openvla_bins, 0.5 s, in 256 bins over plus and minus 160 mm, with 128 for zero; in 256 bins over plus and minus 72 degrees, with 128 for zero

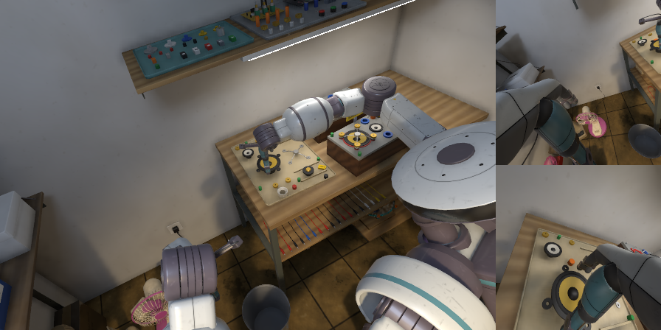R 92 -26 1266, 16 70 69, 8 -71 70, 119, tips 22 -13 152, 34 123 156, 9 129 154. L -128 271 695, 16 71 69, 69 43 -59, 119, tips 21 14 152, 30 -130 154, 6 -130 154. Base. Camera 944, -16 -71 -69

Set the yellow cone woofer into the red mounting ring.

130 136 136 128 128 128 255 128 128 128 128 128 128 128 128 128 128 128 128 128 128 128 255 128 128 128 128 128 128 128 128 128 128 128 128
